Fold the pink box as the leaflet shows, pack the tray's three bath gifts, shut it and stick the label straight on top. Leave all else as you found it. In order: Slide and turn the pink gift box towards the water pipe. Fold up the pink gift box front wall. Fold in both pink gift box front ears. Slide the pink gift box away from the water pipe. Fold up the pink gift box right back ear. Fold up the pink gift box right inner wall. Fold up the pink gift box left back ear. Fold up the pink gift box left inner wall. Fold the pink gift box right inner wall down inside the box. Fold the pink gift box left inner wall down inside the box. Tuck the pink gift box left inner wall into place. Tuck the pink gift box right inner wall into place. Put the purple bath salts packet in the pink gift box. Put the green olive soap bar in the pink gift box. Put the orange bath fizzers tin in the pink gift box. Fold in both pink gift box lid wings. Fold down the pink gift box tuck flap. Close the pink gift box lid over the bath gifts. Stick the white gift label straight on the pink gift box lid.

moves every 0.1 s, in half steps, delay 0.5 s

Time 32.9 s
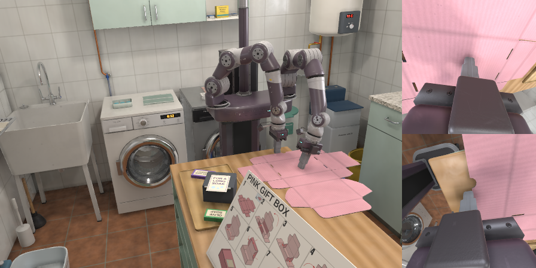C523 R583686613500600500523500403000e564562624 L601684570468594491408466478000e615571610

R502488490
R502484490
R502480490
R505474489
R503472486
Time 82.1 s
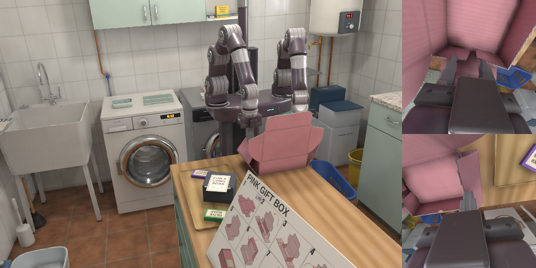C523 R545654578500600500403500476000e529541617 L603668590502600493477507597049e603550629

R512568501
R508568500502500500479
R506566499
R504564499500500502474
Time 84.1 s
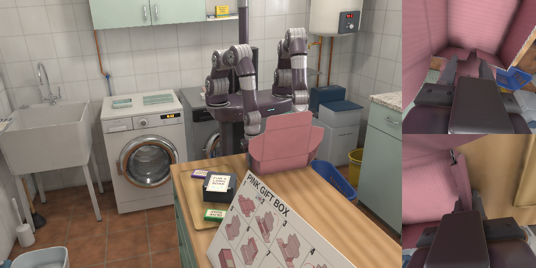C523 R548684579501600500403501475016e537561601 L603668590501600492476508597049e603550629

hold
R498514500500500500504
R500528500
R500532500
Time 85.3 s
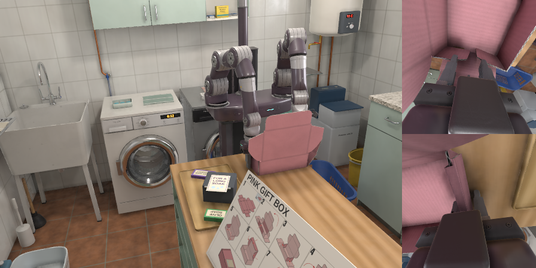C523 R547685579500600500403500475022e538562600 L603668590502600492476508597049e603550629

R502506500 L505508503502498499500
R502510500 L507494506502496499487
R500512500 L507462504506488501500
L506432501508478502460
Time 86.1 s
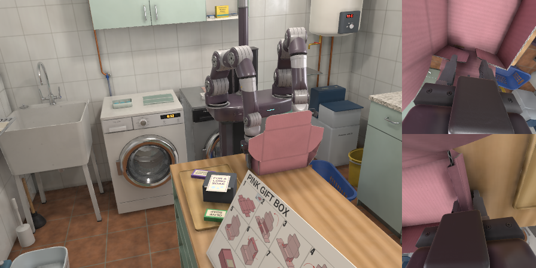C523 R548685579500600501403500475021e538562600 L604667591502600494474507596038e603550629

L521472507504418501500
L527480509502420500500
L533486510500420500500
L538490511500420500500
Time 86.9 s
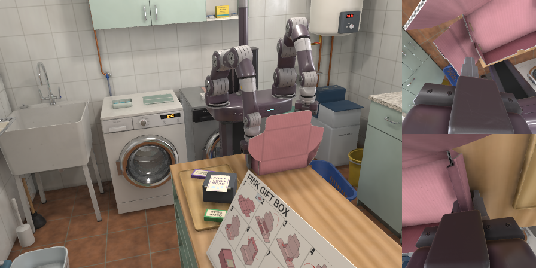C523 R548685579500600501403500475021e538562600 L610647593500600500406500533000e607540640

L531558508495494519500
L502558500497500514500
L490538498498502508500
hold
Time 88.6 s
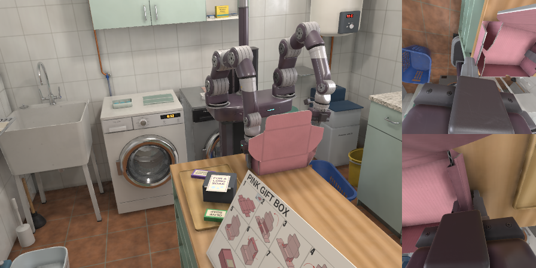C523 R548685579500600501403500475021e538562600 L618657595483598496405483475000e617545636

L481562495500500500527
L488568497
L492568498500500500479
L492566498
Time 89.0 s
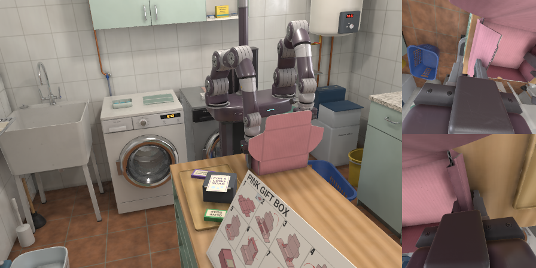C523 R548685579500600501403500475021e538562600 L608655592498600500403498475027e606543635

L496562501500500500479
L500548502
L505534503500500500493
L508520502
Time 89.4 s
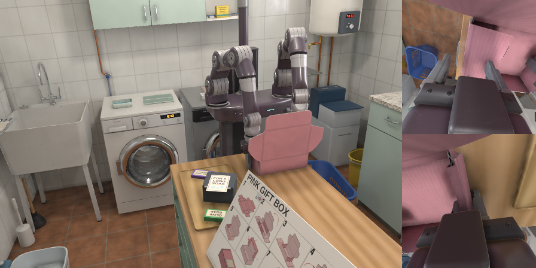C523 R548685579500600501403500475021e538562600 L601667590500600500403500475078e603551627

L508512502500500500486
L510506502
R500512500 L509504504500500500490
L513502505500500500490
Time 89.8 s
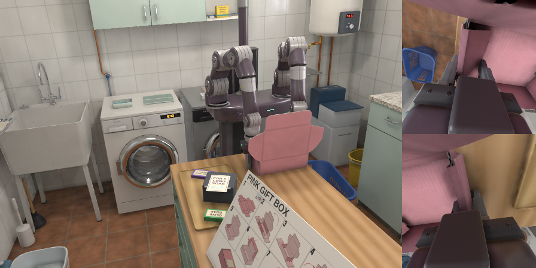C523 R548685579500600501403500475021e538562600 L600680590500600500403500475047e602559620

L515502506500500498490
L511502505500500498491
L508502502500500498493
L508502502502500500493
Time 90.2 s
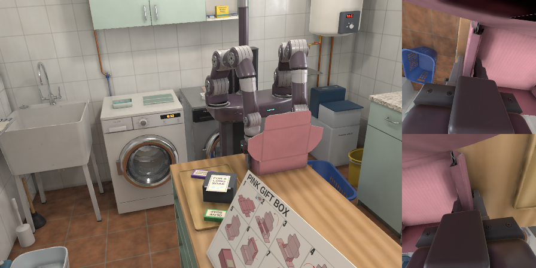C523 R548685579500600501403500475021e538562600 L602683591500600500403500475026e603562619

L506502501502500500494
hold
L505502503
hold
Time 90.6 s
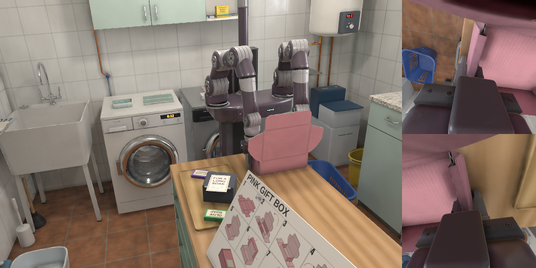C523 R548685579501600501403501475022e538562600 L603683591500600500403500475013e604561619

hold
L504518501502500500504
L500532498
L500534498
L500526500502500500510
L502512500502500500508
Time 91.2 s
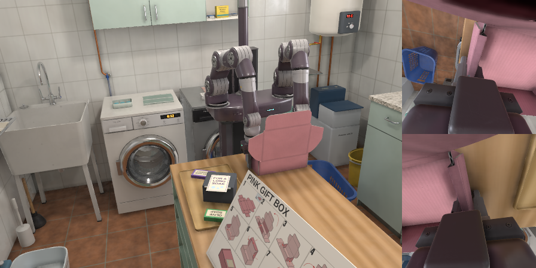C523 R548685579501600501403501475022e538562600 L603683591500600500403500475013e604561619

R500500498500500500500 L499500498500500500500
hold
hold
hold
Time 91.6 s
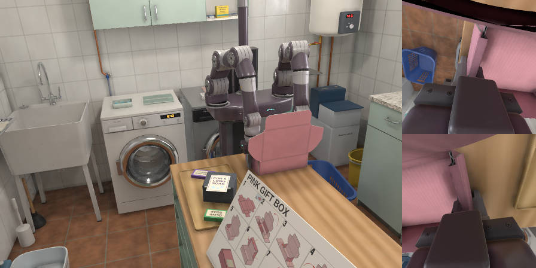C523 R548685579501600500403501475022e538562600 L603684591500600500403500475014e604563618

hold
R498508500 L501502504
R496512501498502501500 L501502506
R496514501
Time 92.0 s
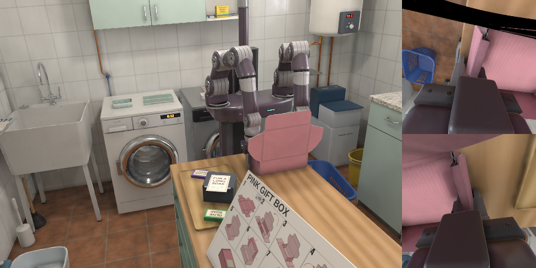C523 R548685579501600501403501475022e538562600 L603685590499600500403499475022e604563618

L499502506
hold
hold
R498504500500500502508 L501498504502500499508
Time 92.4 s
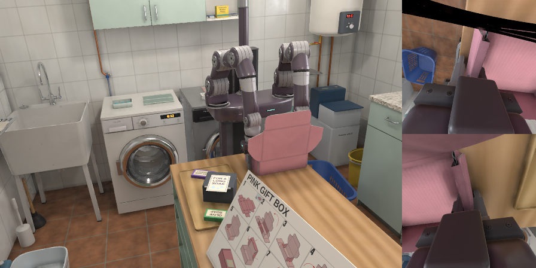C523 R548685579501600501403501475022e538562600 L603685590500600500403500475022e604563618

R498492500 L501490506
R500468500 L499466504
R500440500 L499440504
R499424504 L501426504
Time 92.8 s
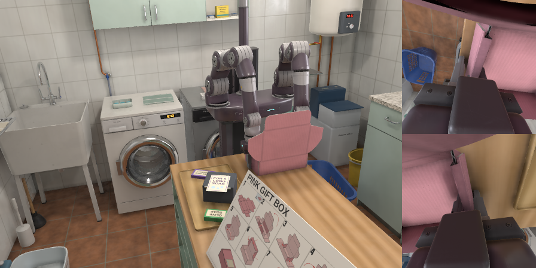C523 R548685579501600500403501475022e538562600 L604685591500600499403499475022e604563618

R499422504 L501424504
R500432502 L500434502
R500448500500500500470 L500448500500500500470
R502470500 L498470500
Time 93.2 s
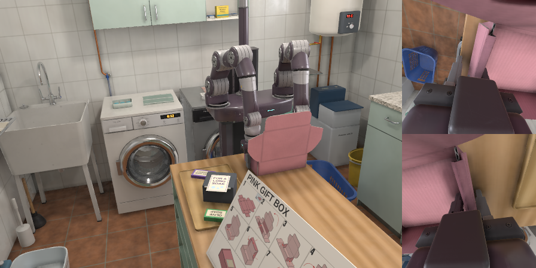C523 R548683578500600500403500475030e537560602 L604682591500600501403500475030e604561619

R504488501 L494488499
hold
R506498501 L496504499
R506508501 L496512501
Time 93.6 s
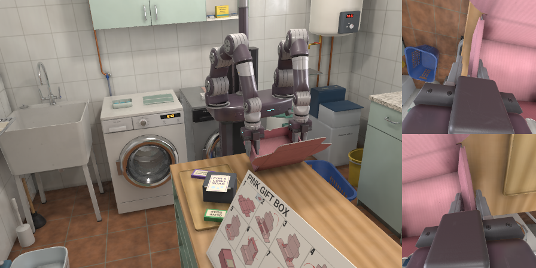C523 R548668579500600499403500475030e534549610 L604667592500600500403500475030e604550628

R505516503 L496522501
R506520501 L496526499
R506518501 L496524499
R508520500500500500500 L498530500
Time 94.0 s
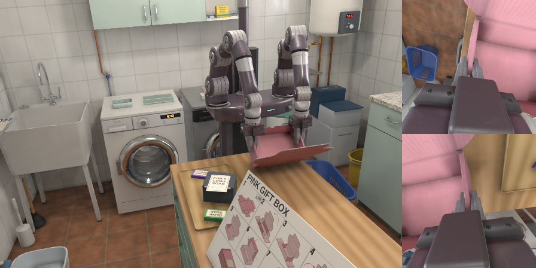C523 R548664579500600500403500475013e533547612 L603663591499600500403499475013e604547630

R511520498 L498536500
R511522498 L499538498
hold
hold
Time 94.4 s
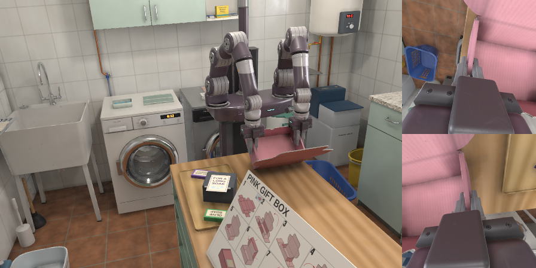C523 R548667579500600500403500475013e534549610 L603665592500600500403500475013e604549629

hold
R505510497 L500514498
R500502498 L500502500
R504498483 L504498484
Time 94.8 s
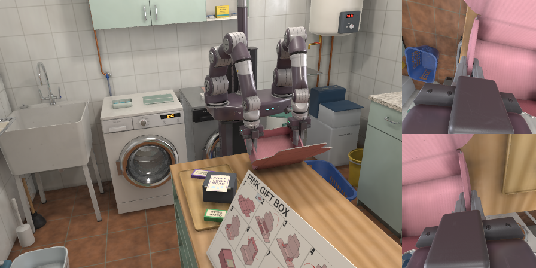C523 R547668580501600498403500475013e534549609 L603666593500600498403500475014e604550628

R508498467 L510498467
R510498457 L512498458
R511496455 L511498455
R511496455 L510498457
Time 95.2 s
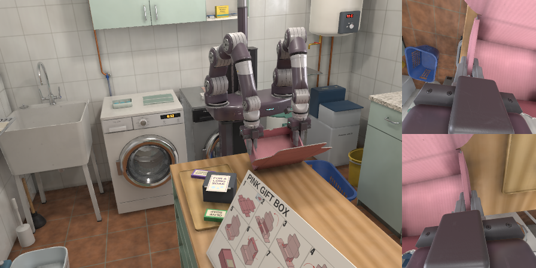C523 R547668580500600498403500475012e534550610 L603666593500600499403500475013e604550628

R509498463 L511498464
R505498479 L507498479
hold
hold
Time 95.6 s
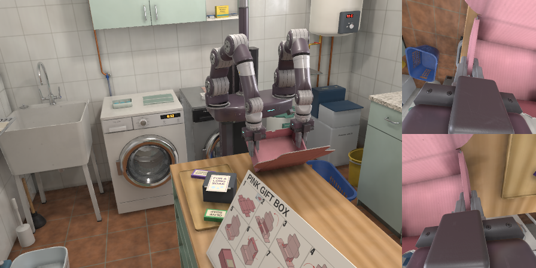C523 R549668575500600500403500475012e534551607 L604666587500600501403500475013e605551626

R499498504
R500500502500500500507 L500500502500500498507
R500504500 L500506500
R498508501500500500507 L500510502
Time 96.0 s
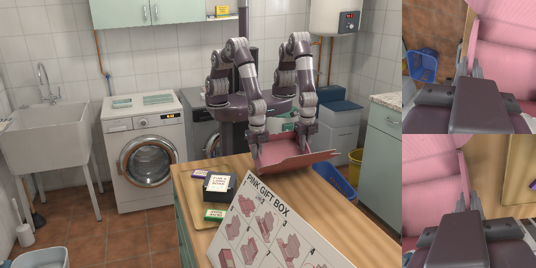C523 R551668566500600500403500475012e535553604 L606666579500600501403500475013e606554622

R497510514 L499512512498500500507
R494514525500500500507 L495520521
R490520533502500500507 L494524525502500500507
R490522535 L496524526
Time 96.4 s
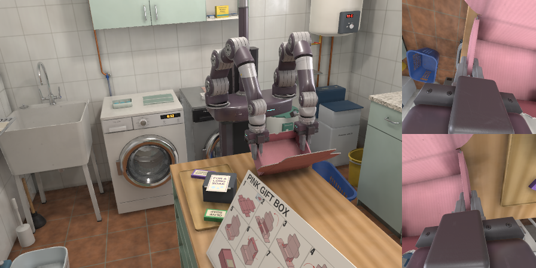C523 R551668566500600500403500475012e535553604 L606666579500600500403500475013e606554622

R492522533 L495522528
R491524531502498500507 L493522529502498499507
R491528531 L493522527
R491528531 L494522525
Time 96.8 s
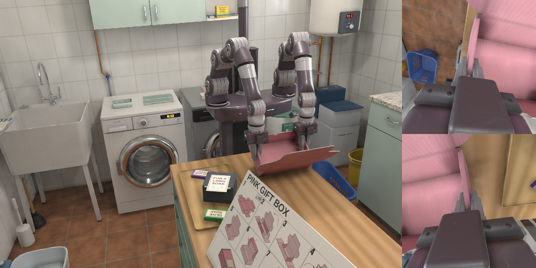C523 R550669567500600499403500475013e535554604 L606667580500600499403500475014e605554622

R493530529 L494522525500500500507
R494532525 L494522523
R496532517 L495524521
R497532512 L496524517502498500500
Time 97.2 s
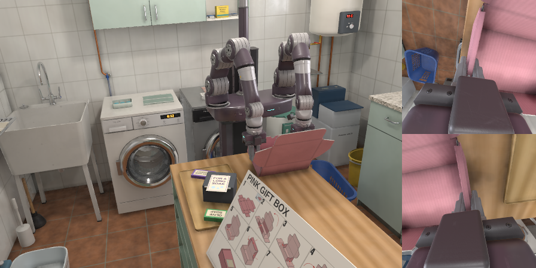C523 R549673574500600499403500476014e535554605 L604672586500600500403500475014e605555623

R499522506 L498526510
L500528508
L501524506
R499508504
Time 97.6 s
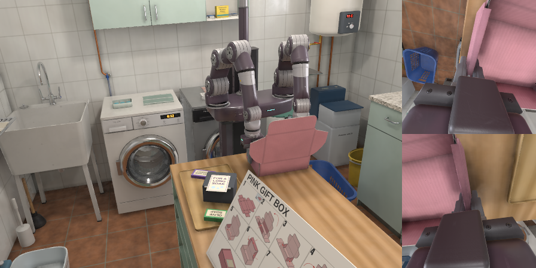C523 R547679579500600499403500475014e536557604 L603677591500600499403500476014e604557622

hold
hold
R500504502500498500522 L499504504500498498522
R500504500 L500504502
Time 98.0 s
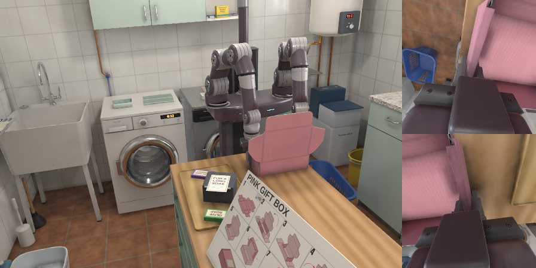C523 R547683580500600499403500475014e537560602 L603681592500600500403500475014e603560620

L500500500500500500500
hold
hold
hold
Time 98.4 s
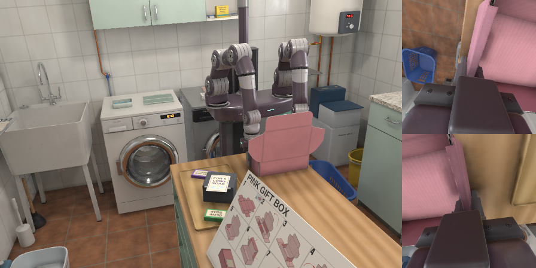C523 R547683580500600500403500475013e537560602 L603682593500600500403500475014e603561620

hold
R500498502
L501498504
hold
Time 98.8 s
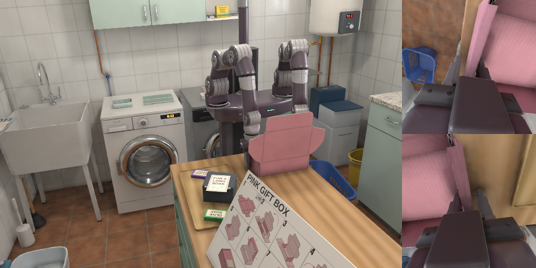C523 R547684579500600500403500475036e537560602 L603683593500600500403500475036e603561619

R500498502
hold
R500498502
R500498502500500500464
R500500502500502500500
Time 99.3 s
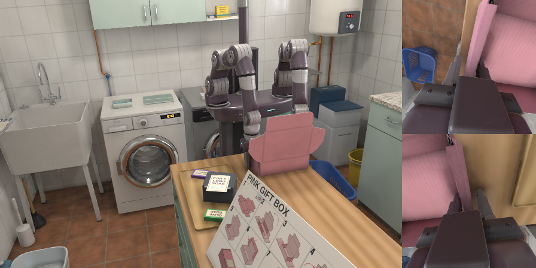C523 R547684580500600500403500475036e537560602 L603683593500600500403500475036e603561620

R500502500
R500502500500502500500
R500504502
R500510502
R500514502 L499496498500500500509
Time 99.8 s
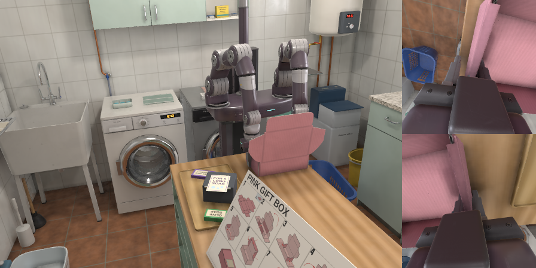C523 R547683580500600500403500475013e537560602 L603683593500600500403500475036e603561620

R498516501 L492486482
R498518501 L486472466500502500513
L485454470
L487442485500502500477
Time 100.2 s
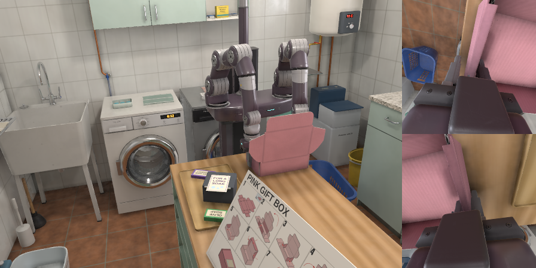C523 R547684579500600499403500476012e537560602 L603683593500600500403500475036e603561620

L500444498
L514454501500500500486
L514478503
L510500502500500500492
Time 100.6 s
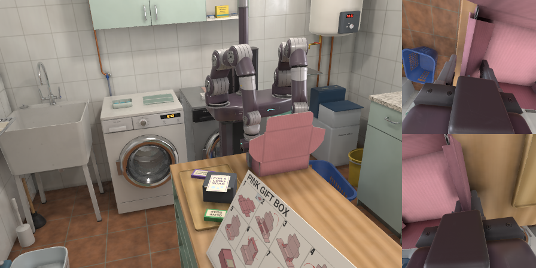C523 R547684579500600498403500476012e537561601 L601679589500600500403500476054e602560620

L506514499
L506514499500500498490
L506512499500500498490
L504512501502500500495
